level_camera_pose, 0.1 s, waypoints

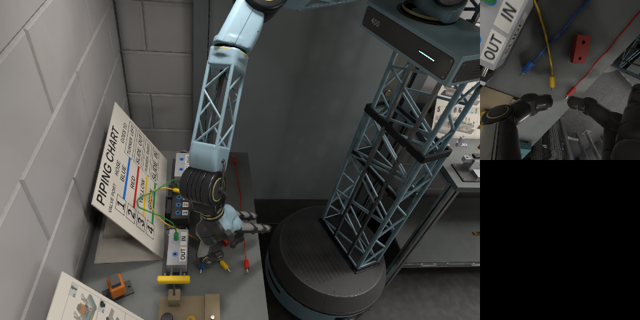R 43 878 560, 26 97 1, 76 -21 61, 23, tips 0 -24 158, 30 124 157, 0 23 160, -30 125 157. Camera 955, 6 68 73, 100 -9 0
R511720390526597501576479561023t500500500i500500500m500500500r500500500

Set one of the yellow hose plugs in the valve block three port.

R511717389529593478584487553023
